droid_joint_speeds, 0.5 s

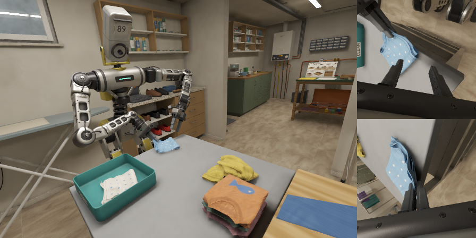R joints 32 20 -97 122 -13 -84 -17, 281 45 29, 62 32 -71, -63 -34 -70, 4. L joints 72 76 -109 125 91 -35 45, 307 184 66, 7 -57 -82, -10 81 -58, 55. Torso joints 421. Base. Camera 1044 -481 460, -69 66 -31, 71 70 -7

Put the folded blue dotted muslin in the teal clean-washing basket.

[0.21, -0.26, 0.46, 0.12, 0.67, -0.53, -0.25, 0.98, 0.00, 0.00, 0.00, 0.00, 0.00, 0.00, 0.00, 0.50, 0.000, 0.000, 0.000, 0.000]
